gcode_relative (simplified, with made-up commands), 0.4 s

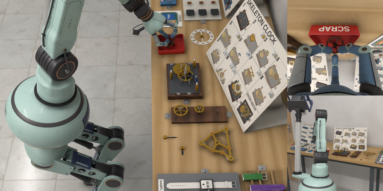R 390 209 40, 57 -1 -82, 41 87 28, 16, tips 0 -16 132, 15 8 133, -14 8 133. Base. Camera 302 -1231 1315, -2 66 -75, 100 -2 -4

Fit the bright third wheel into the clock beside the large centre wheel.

G91 G1 X-5.2 Y-14.1 Z58.1 A-2.5 B4.0 C4.4 S13.6
M100 (thumb) 0.0 1.0 -0.5
M100 (index) -2.2 -0.7 -1.0
M100 (middle) 1.5 -1.5 -1.0
